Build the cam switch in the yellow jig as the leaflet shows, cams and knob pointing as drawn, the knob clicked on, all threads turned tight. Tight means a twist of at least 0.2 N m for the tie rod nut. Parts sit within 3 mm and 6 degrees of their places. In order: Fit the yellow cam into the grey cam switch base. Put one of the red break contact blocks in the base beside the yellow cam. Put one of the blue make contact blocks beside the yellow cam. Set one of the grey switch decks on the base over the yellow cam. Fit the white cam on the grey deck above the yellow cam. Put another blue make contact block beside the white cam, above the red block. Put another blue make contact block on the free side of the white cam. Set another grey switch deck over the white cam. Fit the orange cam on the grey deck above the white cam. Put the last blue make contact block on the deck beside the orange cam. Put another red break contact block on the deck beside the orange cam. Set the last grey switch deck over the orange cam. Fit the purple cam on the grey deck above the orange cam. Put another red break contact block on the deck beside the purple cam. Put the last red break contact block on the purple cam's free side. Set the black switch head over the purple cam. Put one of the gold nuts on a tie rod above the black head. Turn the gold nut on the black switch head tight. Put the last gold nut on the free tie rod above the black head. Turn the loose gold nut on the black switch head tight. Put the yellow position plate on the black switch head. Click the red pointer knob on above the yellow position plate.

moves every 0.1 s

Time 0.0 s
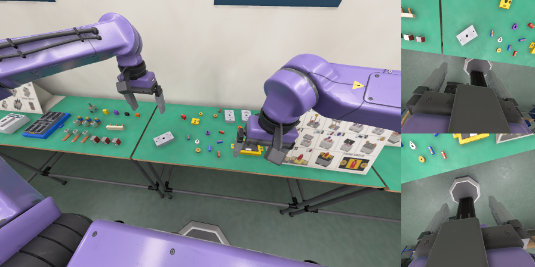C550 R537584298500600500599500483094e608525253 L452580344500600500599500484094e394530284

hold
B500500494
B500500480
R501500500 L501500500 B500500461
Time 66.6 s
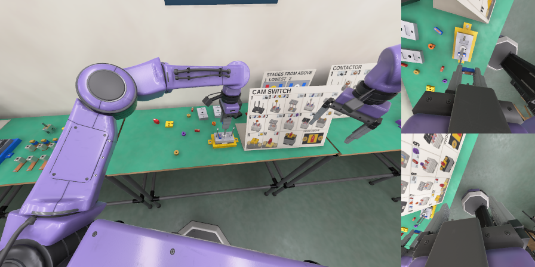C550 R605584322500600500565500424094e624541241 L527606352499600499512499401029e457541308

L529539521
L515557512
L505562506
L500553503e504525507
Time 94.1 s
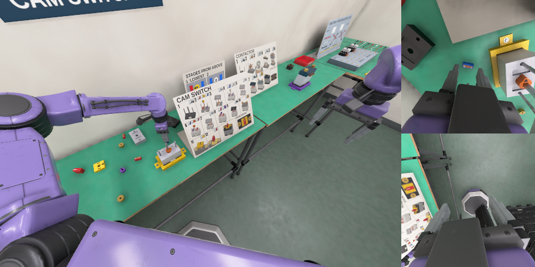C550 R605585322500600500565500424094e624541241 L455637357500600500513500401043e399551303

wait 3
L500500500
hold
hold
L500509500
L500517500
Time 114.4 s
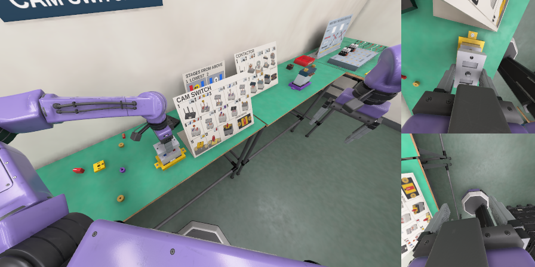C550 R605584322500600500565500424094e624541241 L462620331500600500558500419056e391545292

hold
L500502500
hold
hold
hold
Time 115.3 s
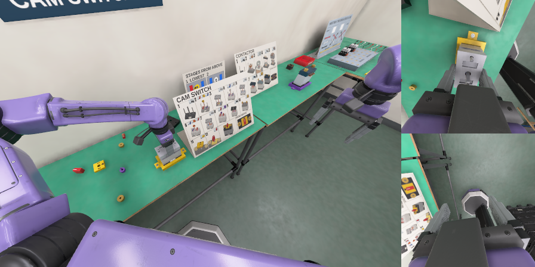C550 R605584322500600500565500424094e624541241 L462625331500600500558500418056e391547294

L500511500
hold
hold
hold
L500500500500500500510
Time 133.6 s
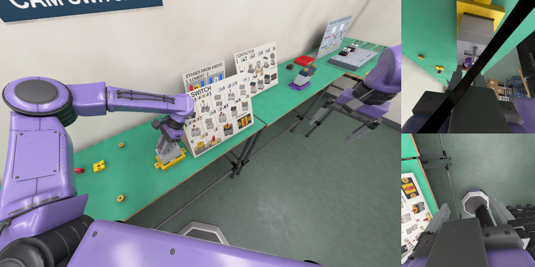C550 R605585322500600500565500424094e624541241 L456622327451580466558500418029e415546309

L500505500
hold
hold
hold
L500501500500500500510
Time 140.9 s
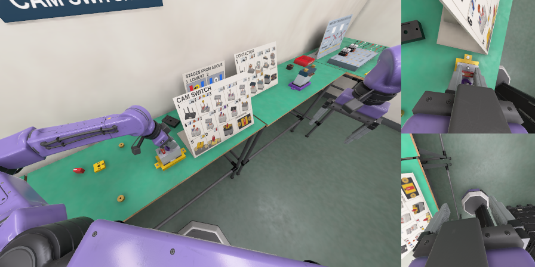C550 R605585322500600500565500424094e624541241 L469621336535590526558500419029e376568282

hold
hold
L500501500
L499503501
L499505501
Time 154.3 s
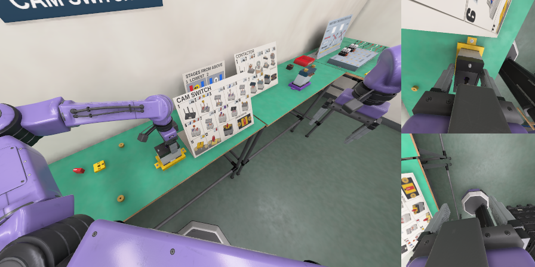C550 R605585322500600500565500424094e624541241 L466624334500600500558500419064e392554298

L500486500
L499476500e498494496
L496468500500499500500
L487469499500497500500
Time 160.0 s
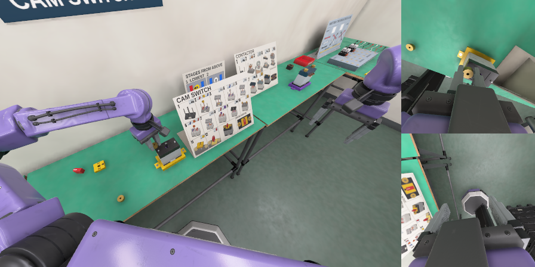C550 R605585322500600500565500424094e624541241 L452615328499600500564500577023e380554285

L501502500
hold
hold
hold
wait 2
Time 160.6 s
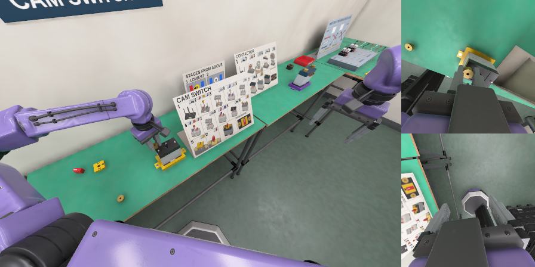C550 R605585322500600500565500424094e624541241 L452615328499600500564500577023e381554285

hold
L501500499
L503501498
L504502497
L505503496
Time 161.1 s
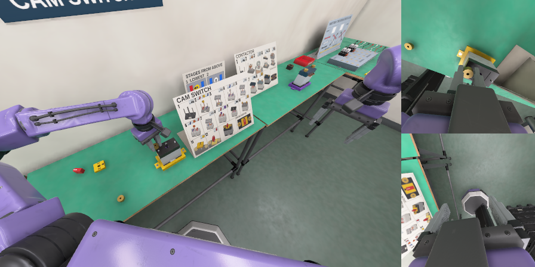C550 R605585322500600500565500424094e624541241 L453616327499600500564500577023e381554285

L505504496
L504504496
L503504497
L502503498
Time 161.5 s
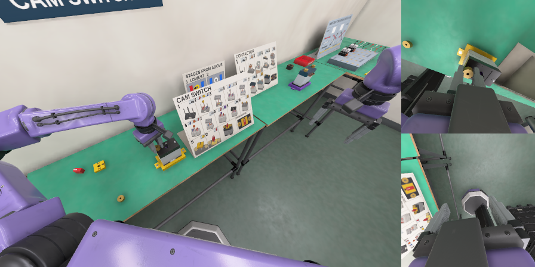C550 R605585322500600500565500424094e624541241 L454617326499600500564500577023e381554286

L501504499
L500504500
hold
hold
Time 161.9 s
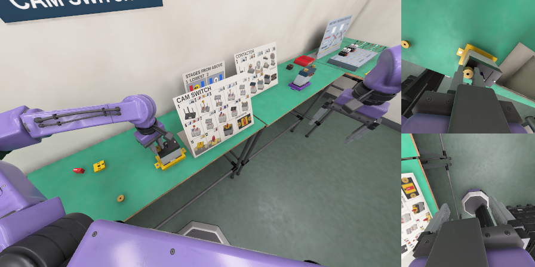C550 R605585322500600500565500424094e624541241 L454618326500600500564500577023e381554286

hold
L500501500499523500500
L500501500499546500500e497509501
L500501500499564500500
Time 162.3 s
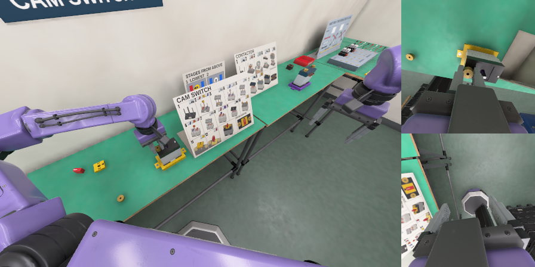C550 R605585322500600500565500424094e624541241 L455618326500600500579500562023e381555286

L500501500499570500500
L500501500499571500500
L500501500500572500500e499510502
L500501500500571500500
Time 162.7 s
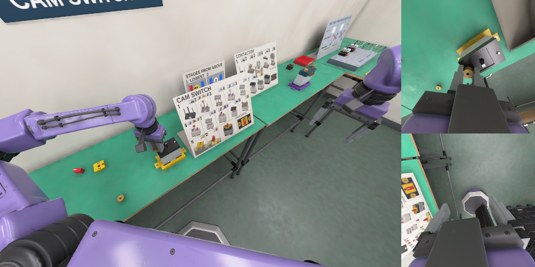C550 R605585322500600500565500424094e624541241 L455618326500600500596500474023e381558287

L500501500500571500500
L500501500500571500500e498510501
L500501500500571500500
L500501500500571500500
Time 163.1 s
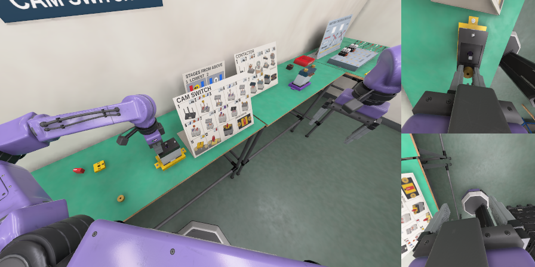C550 R605585322500600500565500424094e624541241 L455618326500600500545500410023e380561287

L500501500500571500500
L500501500500571500500e499508501
L500501500500571500500
L500501500500571500500
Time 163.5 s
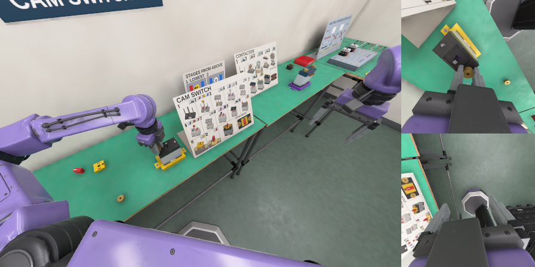C550 R605585322500600500565500424094e624541241 L455618326500600500473500404023e380563288

L500501500500571500500e499509501
L500501500500571500500
L500501500500571500500
L500501500500571500500
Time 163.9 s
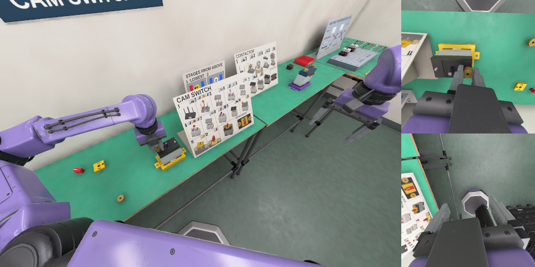C550 R605585322500600500565500424094e624541241 L455618326500600500406500466023e380566288

L500501500500571500500
L500501500500571500500e498509500
L500501500500570500500
L500501500500570500500
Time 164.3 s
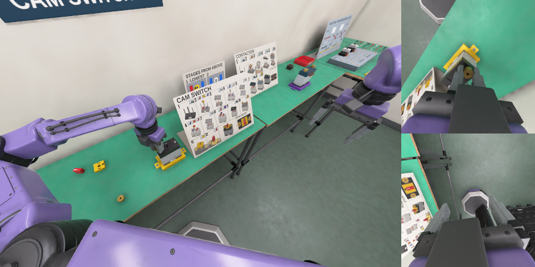C550 R605585322500600500565500424094e624541241 L455618326500600500407500538023e380568288

L500501500500571500500
L500501500500571500500e500509501
L500501500500568500500
L500501500500554500500
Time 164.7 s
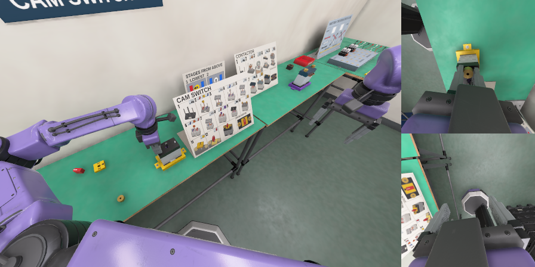C550 R605585322500600500565500424094e624541241 L455618326500600500474500597023e380571288

L500501500500539500500
L500501500500527500500
L500501500500522500500
L500501500500520500500e500506501
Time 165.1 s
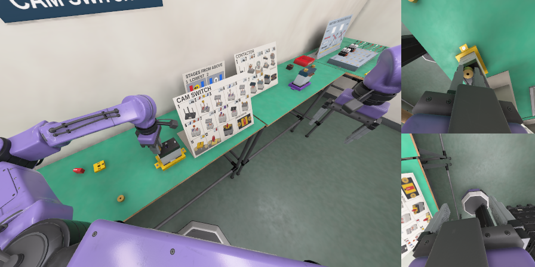C550 R605585322500600500565500424094e624541241 L454618326500600500505500600023e380572288

Re500501501 L500501500500520500500e502520502
L500501500500519500500e505533504
L500501500500513500500
hold
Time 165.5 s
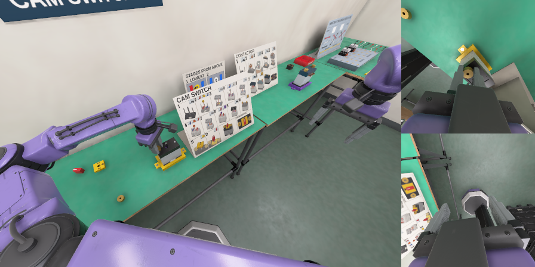C550 R605585322500600500565500424094e624541241 L454618326500600500528500596023e381579289

hold
hold
L500501500500496500510
L500501500500475500509
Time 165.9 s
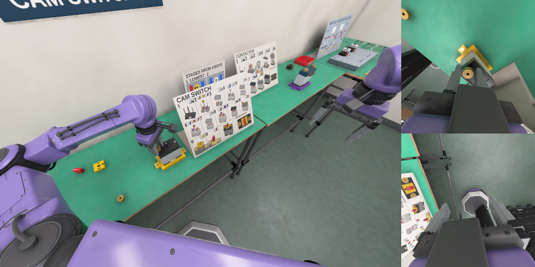C550 R605585322500600500565500424094e624541241 L454618326500600500526500597033e381580289

L500501500500451500500e500496500
L501499500500433500500
L501499500500426500500
L500498500500425500500e500491500
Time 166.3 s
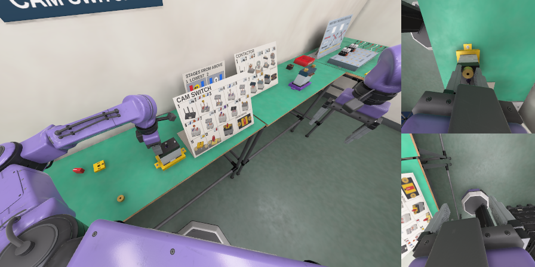C550 R605585322500600500565500424094e624541241 L455618326500600500452500588032e381577289

L500499500500424500500
L500500500500425500500
L500500500501424500500
L500500500501425500500e498492499
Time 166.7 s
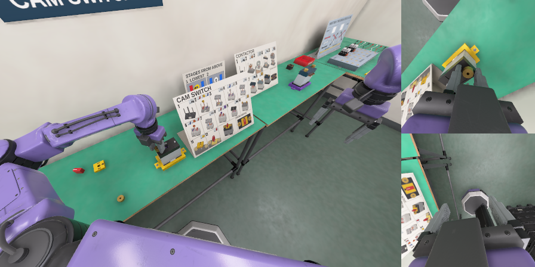C550 R605585322500600500565500424094e624541241 L455618326500600500404500529032e380574289

L500500500500424500500
L500500500500425500500
L500499500500424500500e500494500
L500499500500425500500
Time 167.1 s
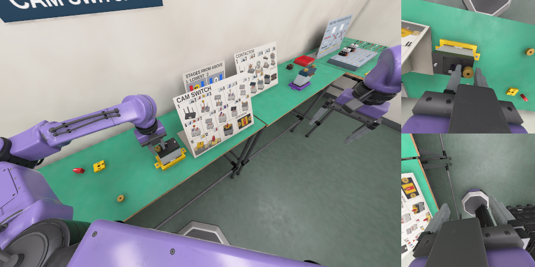C550 R605585322500600500565500424094e624541241 L455618326500600500418500443032e380572289

L500500500500424500500
L499500500500425500500
L499500500500425500500e500494499
L500500500500425500500
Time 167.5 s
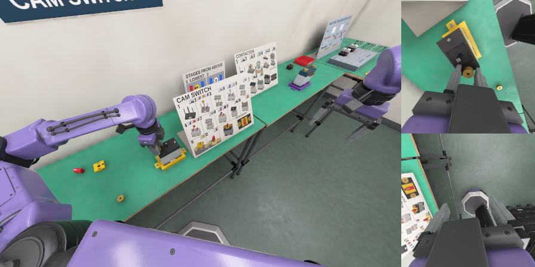C550 R605585322500600500565500424094e624541241 L454618326500600500504500400032e380569288

L500500500500424500500
L500500500500424500500e501494500
L500500500500424500500
L500500499500425500500
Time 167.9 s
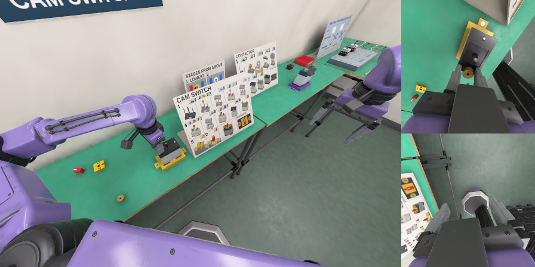C550 R605585322500600500565500424094e624541241 L455618326500600500581500441032e380567288

L500499500500425500500e501494500
L500499500500425500500
L500500500500432500500
L500500500500472500500
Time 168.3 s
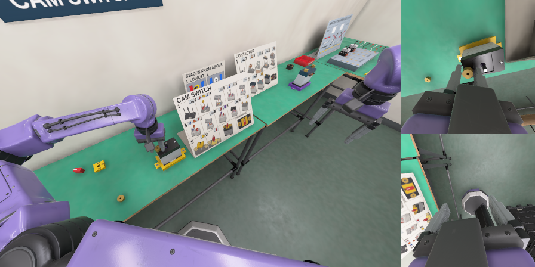C550 R605585322500600500565500424094e624541241 L454618326499600500598501521032e380564288

L500500500500519499468
L500500500500554499500e499508500
L500500500500567500500
L500500500500570500500
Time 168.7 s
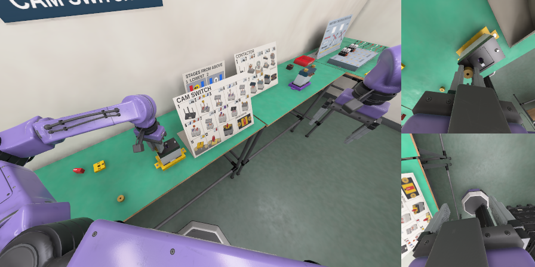C550 R605585322500600500565500424094e624541241 L455618326500600500597500475022e380566288

L500500500500571500500
L500500500500571500500e500507501
L500500500500571500500
L499500500500571500500
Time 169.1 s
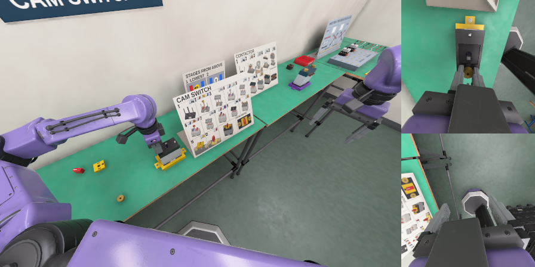C550 R605585322500600500565500424094e624541241 L455618326500600500536500407022e380568288

L499500500500571500500e500509501
L499500500500571500500
L500500500500571500500
L500500500501571500500
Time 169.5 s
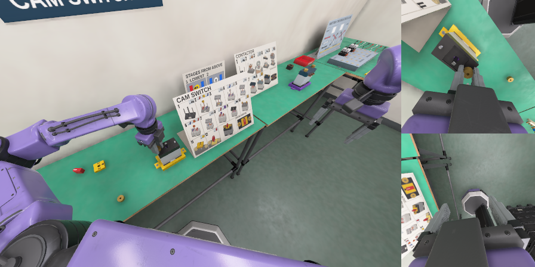C550 R605585322500600500565500424094e624541241 L455618326500600499455500411022e380570288

L500500500501571500500e500508501
L500500501500571500500
L500500501500571500500
L500500501500571500500
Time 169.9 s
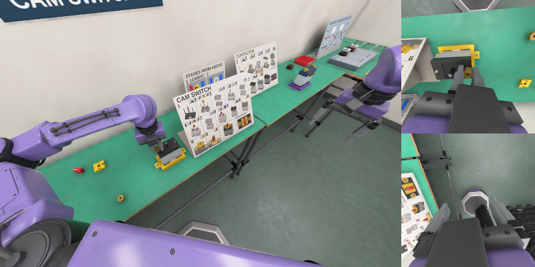C550 R605585322500600500565500424094e624541241 L455618326500600499403500474022e380572289

Re500499500 L500500500501571500500e500509500
L500500500500571500500
L500500501500571500500
L500500501500571500500e501509501
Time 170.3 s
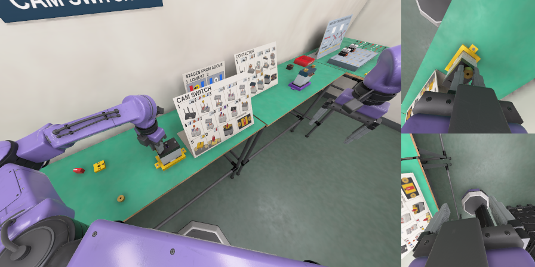C550 R605585322500600500565500424094e624541241 L455618326500600500416500555022e380575289

L500500501500571500500
L500500500500571500500
L500500500500567500500e502509501
L500500500500548500500
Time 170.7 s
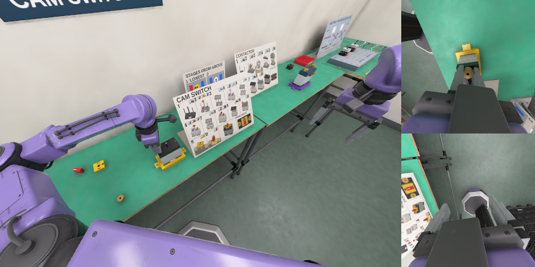C550 R605585322500600500565500424094e624541241 L454618326500600500483500598022e381578289

hold
hold
L501500500500502500500
hold
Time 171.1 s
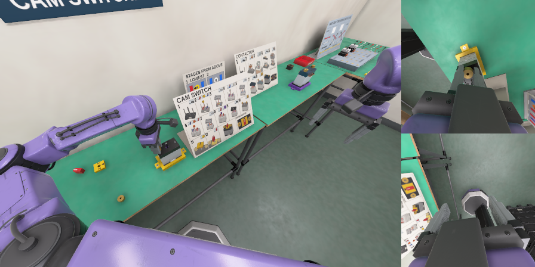C550 R605585322500600500565500424094e624541241 L455619326500600500496500600022e381579289

hold
hold
L500500500500475500510
L500500500500450500500
L500500500500431500500e500492500
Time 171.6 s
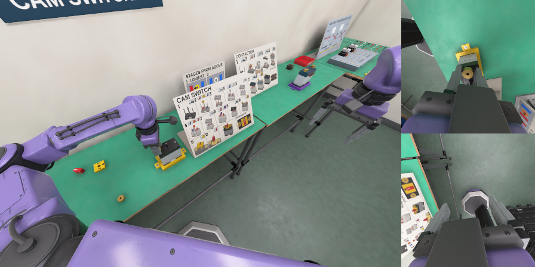C550 R605585322500600500565500424094e624541241 L455619326500600500473500596032e381578289

L500499500500426500500
L500499500500425500500
L500499500500425500500
L500500500500424500500e499492498
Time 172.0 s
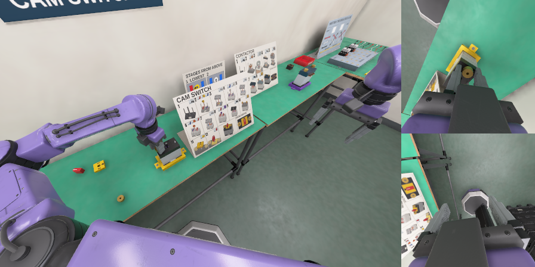C550 R605585322500600500565500424094e624541241 L455618326500600500408500540032e380575289

L500500500500424500500
L500500500500424500500
L500500500500425500500e500495500
L500500500500425500500
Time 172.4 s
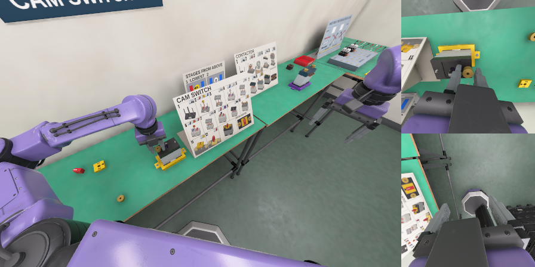C550 R605585322500600500565500424094e624541241 L455618326500600500412500453032e380572289

L500500500500425500500
L500500500500424500500
L499500500500424500500e500493499
L500500500500424500500
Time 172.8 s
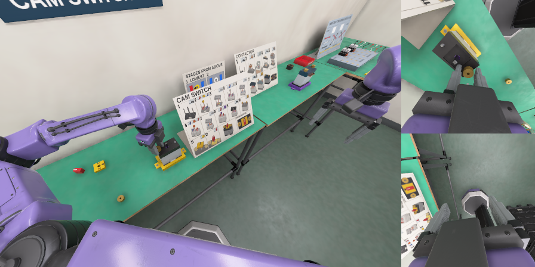C550 R605585322500600500565500424094e624541241 L455618326500600500470500405032e380570288

L500500500500425500500
L500500500500425500500e501493500
L500499499500425500500
L500499499499425500500
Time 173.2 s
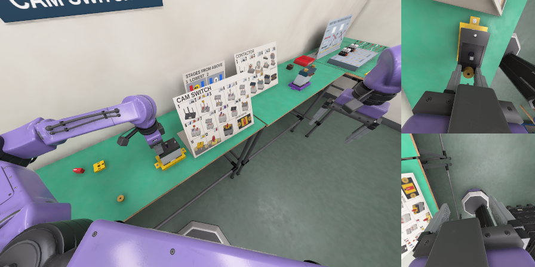C550 R605585322500600500565500424094e624541241 L455618326500600500565500424032e380567288

L500499500500424500500e499494499
L500500500500424500500
L500500500500424500500
L500500500500425500500e500494499
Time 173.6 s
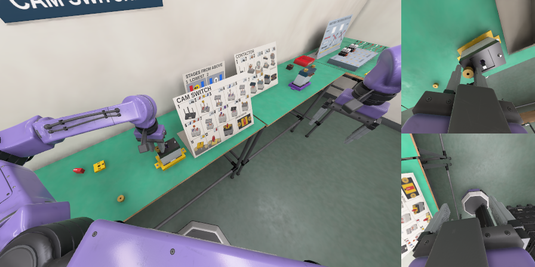C550 R605585322500600500565500424094e624541241 L455618326500600500600500503032e380565288

L500500500500433500500
L500500500500474500500
L500500500500522500468
L500500500500558500500e498507500
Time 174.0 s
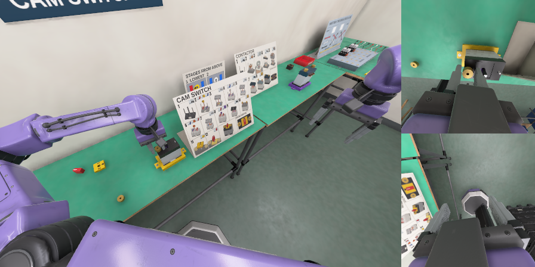C550 R605585322500600500565500424094e624541241 L455618326500600500587500549032e380563288

L500500500500572500500
L500500500500575500500
L499500500500575500500
L499500500500575500500e499508500
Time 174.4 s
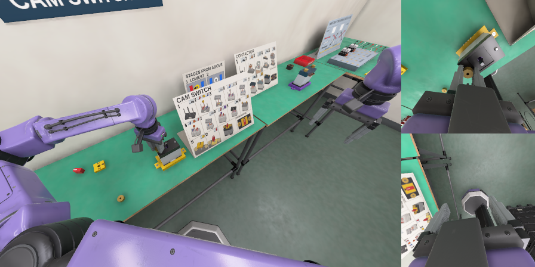C550 R605585322500600500565500424094e624541241 L455618326500600500591500460024e380566288

L499500500500575500500
L500500500500576500500
L500500500500576500500e501509502
L500500500500576500500
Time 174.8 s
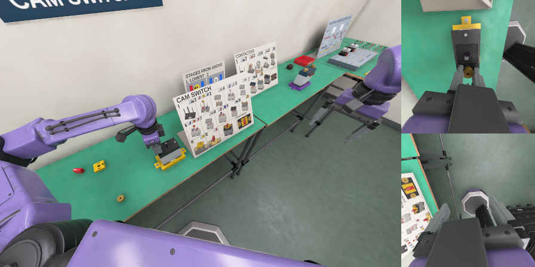C550 R605585322500600500565500424094e624541241 L455618326500600500526500403024e380568288

L499500500500575500500
L499500500500575500500
L499500500500575500500e500508501
L500500500500576500500
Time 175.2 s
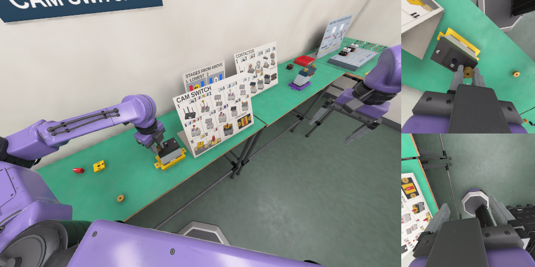C550 R605585322500600500565500424094e624541241 L455618326500600500441500419024e380571288

L500500500500576500500
L500500500501576500500e501509502
L500500501501576500500
L500500501501576500500
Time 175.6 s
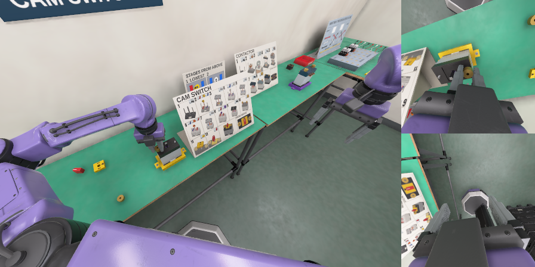C550 R605584322500600500565500424094e624541241 L455618326500600500400500496024e380573289

L500500501500575500500e502508501
L500500501500575500500
L500500501500575500500
L500500500501576500500e502511501
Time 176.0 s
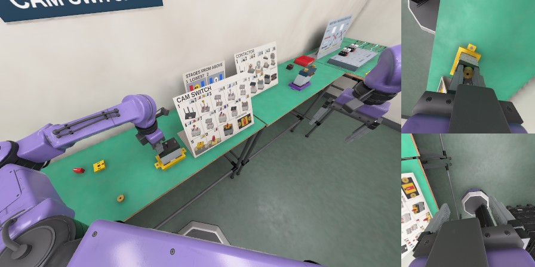C550 R605585322500600500565500424094e624541241 L455618326500600499434501575024e380576289

L500500500501572500500
L500500500501551500500
L500500501500527500500
hold
